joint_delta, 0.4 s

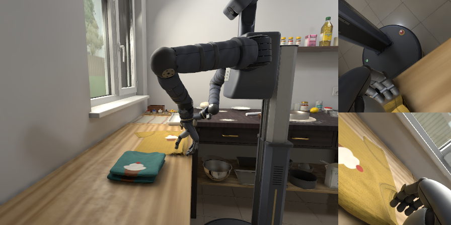R joints 23 69 -97 132 -43 -79 104, 327 -280 877, 37 -17 -91, 93 0 37, 44, tips 15 17 125, 21 76 125, 4 77 126, -12 76 121, -28 79 109. L joints 84 26 -127 122 70 -59 -79, 326 107 877, 50 0 -87, 87 0 50, 44, tips 15 -17 124, 21 -76 125, 4 -76 125, -12 -77 122, -28 -79 109. Torso joints 801. Base. Camera 275 966 1206, 13 -98 -17, -99 -14 0

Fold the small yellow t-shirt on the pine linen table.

R497504499508497495498499t500500500i500500500m500500500r500500500l500500500 L501500501508497497508502t500500500i500498500m500499500r500500500l500500500
